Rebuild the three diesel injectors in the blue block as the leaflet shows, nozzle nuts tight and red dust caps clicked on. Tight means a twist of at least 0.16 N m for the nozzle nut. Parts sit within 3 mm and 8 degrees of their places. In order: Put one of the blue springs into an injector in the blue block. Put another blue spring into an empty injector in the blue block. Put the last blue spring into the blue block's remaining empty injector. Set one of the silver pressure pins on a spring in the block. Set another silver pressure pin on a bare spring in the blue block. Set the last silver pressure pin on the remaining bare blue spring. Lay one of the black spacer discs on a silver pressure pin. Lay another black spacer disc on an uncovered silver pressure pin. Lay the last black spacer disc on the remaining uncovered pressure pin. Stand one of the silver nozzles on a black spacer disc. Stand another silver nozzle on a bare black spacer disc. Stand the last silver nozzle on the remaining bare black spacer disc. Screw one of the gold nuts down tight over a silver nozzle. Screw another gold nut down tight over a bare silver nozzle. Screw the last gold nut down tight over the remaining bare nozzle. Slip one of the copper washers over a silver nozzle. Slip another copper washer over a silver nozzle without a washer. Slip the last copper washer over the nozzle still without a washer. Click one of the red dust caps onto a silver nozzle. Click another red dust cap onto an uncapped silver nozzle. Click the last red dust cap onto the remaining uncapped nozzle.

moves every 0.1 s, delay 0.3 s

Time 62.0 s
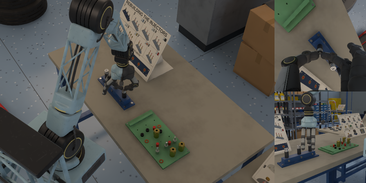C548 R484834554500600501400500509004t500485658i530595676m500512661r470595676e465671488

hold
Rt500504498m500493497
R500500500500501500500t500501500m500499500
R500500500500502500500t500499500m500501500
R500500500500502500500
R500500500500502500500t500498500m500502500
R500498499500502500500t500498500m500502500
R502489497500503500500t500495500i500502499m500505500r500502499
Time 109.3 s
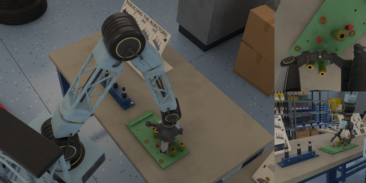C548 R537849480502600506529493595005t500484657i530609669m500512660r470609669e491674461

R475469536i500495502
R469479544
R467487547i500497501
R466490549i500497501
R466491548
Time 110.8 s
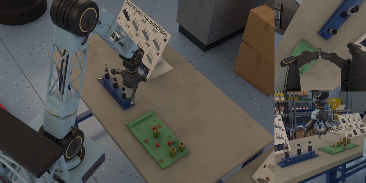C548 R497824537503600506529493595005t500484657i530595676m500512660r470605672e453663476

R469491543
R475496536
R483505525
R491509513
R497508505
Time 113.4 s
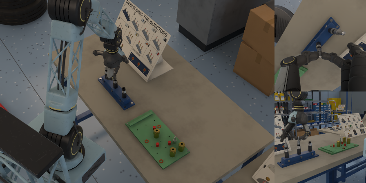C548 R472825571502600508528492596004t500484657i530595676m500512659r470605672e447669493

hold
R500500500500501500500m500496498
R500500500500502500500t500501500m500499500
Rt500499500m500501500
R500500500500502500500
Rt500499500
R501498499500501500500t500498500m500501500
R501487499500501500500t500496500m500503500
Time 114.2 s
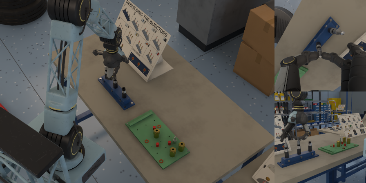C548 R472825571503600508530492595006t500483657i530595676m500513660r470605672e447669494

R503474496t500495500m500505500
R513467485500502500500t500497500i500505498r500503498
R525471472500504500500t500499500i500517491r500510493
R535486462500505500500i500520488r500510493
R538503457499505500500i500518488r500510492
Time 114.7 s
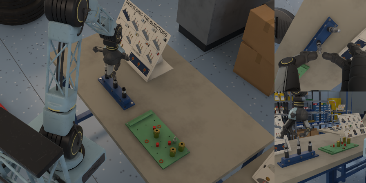C548 R473818570503600508532491594014t500479657i530595676m500517660r470605672e445667490

R538513457499505500500i500514490r500509493
R539516458499506500500i500509493r500509493
R539517457499506500500i500505496
R538518457499506500500r500503497
R538517457499506500500i500503497
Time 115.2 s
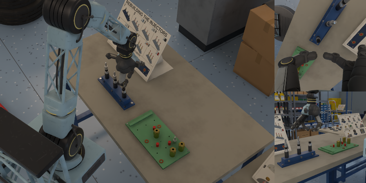C548 R492816550504600508541492591016t500479657i530622660m500518660r470620661e448663477

R538517457499506500500i500502498r500501499
R538517458500506500500
R538517458500505499500i500503497
R538517456499505499500i500503497
R538517457499506500500
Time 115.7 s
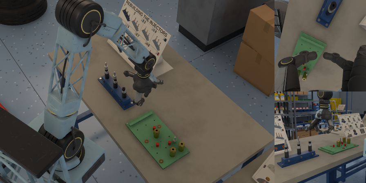C548 R512825527503600506550493586016t500479657i530623659m500519660r470624657e458664475

R539517458500506500500
R538517458500506500500
R536516459499506500500
R533515463499505499500
R526512471
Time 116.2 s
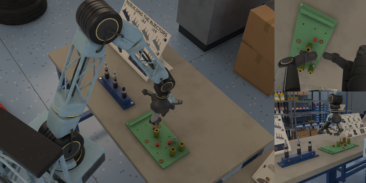C548 R533834505504600506559493581016t500479657i530622659m500519660r470625657e472668472

R518508479500501499500
R511504488
R506502494
hold
hold
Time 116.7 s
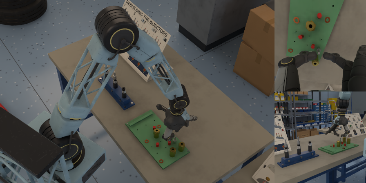C548 R546840490504600505563493577016t500479657i530622659m500519660r470625657e486672468

hold
R500500500
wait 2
R500506500
R500513500500501500500
R500516499
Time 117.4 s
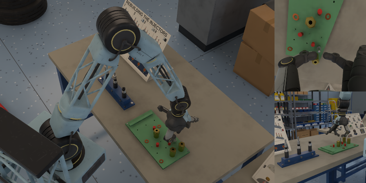C548 R548841488505600505563493577016t500479657i530622659m500519660r470625657e487673467

R500514499
R500510500
R500507500
R500504500500500500500
hold
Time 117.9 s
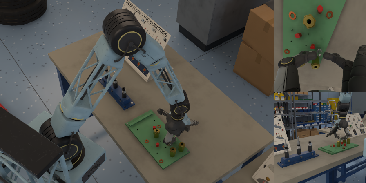C548 R548847488504600505564493576016t500479657i530622659m500519660r470625657e492676469

hold
R500500500
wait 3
R500500500t500503500i500502498m500497500
Rt500505500m500495500
hold
Rt500504500i500503497m500495500
Rt500503500m500495500
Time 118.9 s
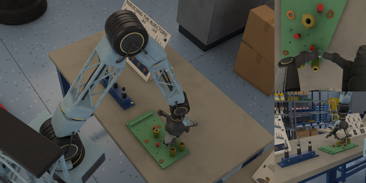C548 R548849488504600505564493576015t500479657i530622659m500518660r470625657e493677469

Rt500499500m500499500
Rt500500499i500502498m500498498r500498502
Rt500502498i500498502m500495496r500493506
Ri500494505m500495497r500493506
Rt500504499i500492506r500492506
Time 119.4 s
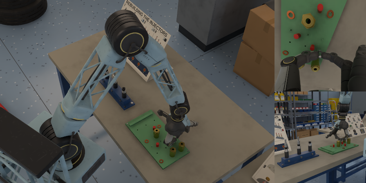C548 R548848488504600505564493576006t500483658i530621660m500513661r470625657e493677469

Rt500503499i500492506r500492506
Ri500494504r500492506
Rt500503499i500495504m500495498r500492505
R499493501i500495503r500492505
R498479502i500495503r500492505
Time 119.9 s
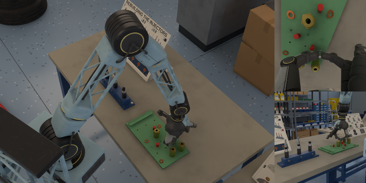C548 R548849488504600505564493576005t500484657i530612667m500512659r470615665e494677469

R490470511r500492505
R476470525i500497502
R465475538
R459481543499500501500
R459484543
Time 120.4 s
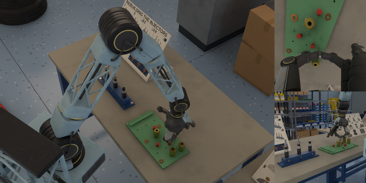C548 R546841489504600505564493576005t500484657i530605672m500512660r470603673e487673468

R459486544
R458486544
R458485544
R459485544
R459485544
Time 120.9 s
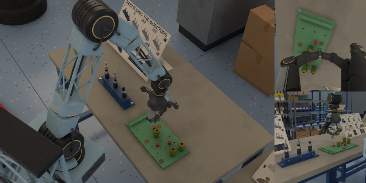C548 R526831511504600504564494576005t500484657i530603673m500512660r470599675e467666474

R459486544
R458486543e476498508
R460486542
R461486541
R469492533
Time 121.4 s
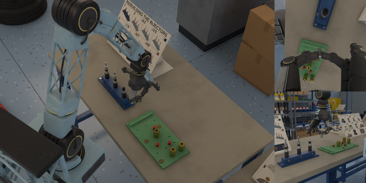C548 R504824534504600504564494576005t500484657i530603673m500512660r470599675e453664478

R479502522
R488508512500500501500
R496508505
R500505501
hold
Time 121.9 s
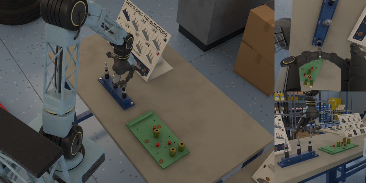C548 R486819552504600504564494576005t500484657i530603673m500512660r470599675e445664482

hold
hold
hold
hold
R500501500
R499502500501500499500
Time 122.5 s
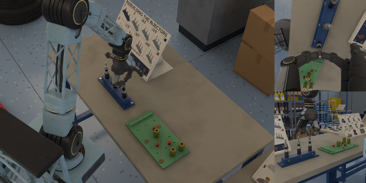C548 R485821554503600505564494576005t500484657i530603673m500512660r470599675e446665485

R499504500
R499504499
R500504499500500499500
R501505500
R500505500
R500505500
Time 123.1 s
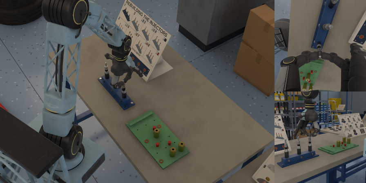C548 R484823554504600505564493576005t500484657i530603673m500512660r470599675e446665485

hold
R500499500
hold
R500500500
hold
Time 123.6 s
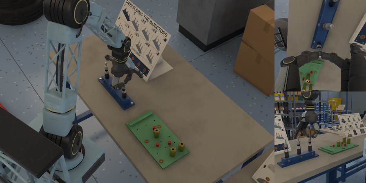C548 R485825554505600506564493576004t500484657i530603673m500512659r470599675e446666487

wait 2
Ri500501499m500496499
R500500499500501500500t500501499i500501500m500498499
R500500499500502500500t500499500i500501500m500500499
Ri500499500m500501500
R500500500500502500500t500499500
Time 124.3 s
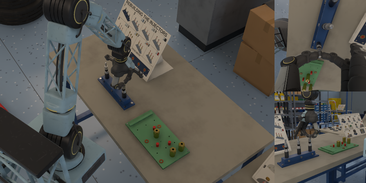C548 R485825554505600505564493576005t500484657i530603673m500512660r470599675e446666487

R500498500t500499500i500502499m500501500
R503490496500501500500t500497500m500502500
R508484489500502500500t500493500i500506497m500508500r500506497
R519493473500504501500t500491500i500509494m500510500r500514491
R530509459500506501500t500489501i500514490m500511500r500514491
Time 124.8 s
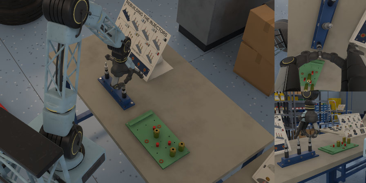C548 R485824554505600505567493574008t500482657i530599676m500514660r470599675e445666487

R536518453499507501500t500490502m500509500r500512491
R535519451499507500500t500494501i500510493m500506500r500512490
R534518452499506500500t500497500i500509492r500510492
R535518452499507500500i500507494r500507494
R535519452499507500500
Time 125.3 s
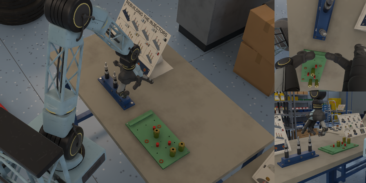C548 R496825538504600505572494569031t500471658i530615665m500526660r470614666e449664480

R534519452499507500500r500501499
R532517455500506500500
R530515459500506500500i500501499
R524512467
R516509476499502500500
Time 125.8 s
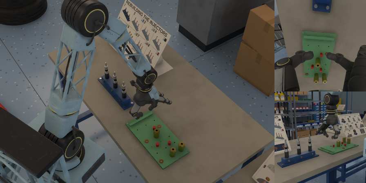C548 R514835513504600503580495560038t500468658i530624658m500529660r470624657e462666478

R510505486i500502498
R506502493i500502498
hold
hold
R500500500i500503497
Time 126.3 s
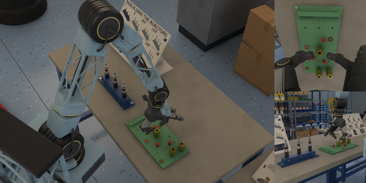C548 R525840498503600503584496555038t500468658i530623659m500529660r470624657e474669475

hold
hold
hold
R500507500
R500514499500499500500
R500517499
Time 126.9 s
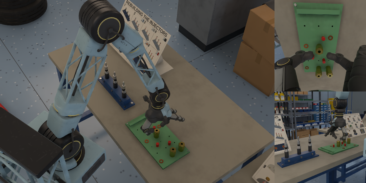C548 R526841497504600502584495555038t500468658i530623659m500529660r470624657e474669475

R500514500
R499511500
R500507500
R501504499
hold
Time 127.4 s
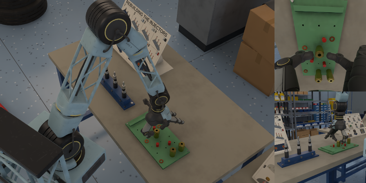C548 R526847497504600502583496555038t500468658i530623659m500529660r470624657e479672477

R500501500
hold
hold
hold
hold
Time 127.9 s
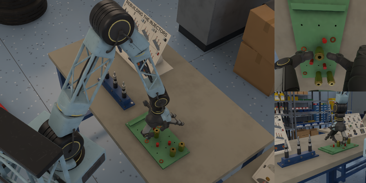C548 R526849497504600502583495555038t500468658i530623659m500529660r470624657e482673478

R499500501t500504500i500502498m500497500
R498500501t500506500m500495500
Rm500495500
Rt500504500m500495500
Rm500495500
Rt500503499m500495500
Rt500499499m500499500
Rt500500499i500502498m500498499r500498501
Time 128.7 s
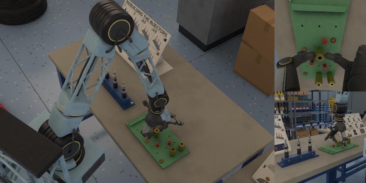C548 R526849497504600502583495555027t500473658i530622660m500524660r470624657e481673478

Rt500502498i500498502m500495497r500493506
Ri500494505r500492506
Rt500504499i500492506m500494498r500492506
Ri500491506r500492506
R500497500t500504499i500494504m500494498r500492505
R500486500t500505498i500492505m500492497r500492505
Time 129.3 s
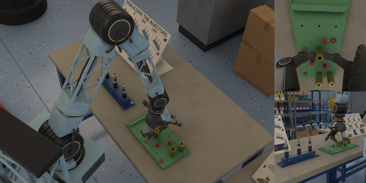C548 R526849497504600502583496555023t500474657i530618663m500521659r470617663e482673478

R499472502i500492505r500492505
R495457507t500506498i500492505m500491496r500492504
R490449514500498500500i500494503r500492504
R484449523500495500500r500493504
R478456531500493500500
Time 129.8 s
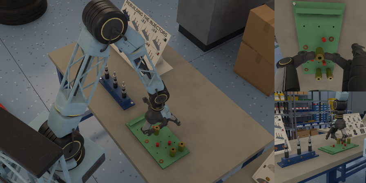C548 R525841497504600503583495555022t500474658i530605672m500520660r470605670e476670476

R473465539499492500500i500496501r500496503
R469472544499492501500
R467479546500492501500i500496502r500497501
R467484547500492500500
R466488548500492500500
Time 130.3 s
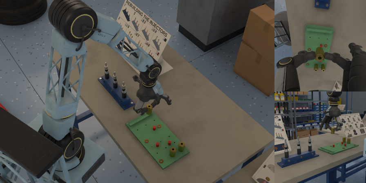C548 R515818512504600503577495564022t500475658i530597675m500520660r470597675e454661466

R465491549500492501500
R465492549501492501500
R466492549501492501500
R465491548501491501500
R465492548500491501500
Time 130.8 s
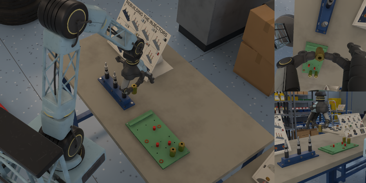C548 R496811538504600503567495574022t500475658i530595676m500520660r470594676e447660469

R466492548500492500500
R466492549501492500500
R465492549501492501500
R466492547501492501500
R468496545501493500500
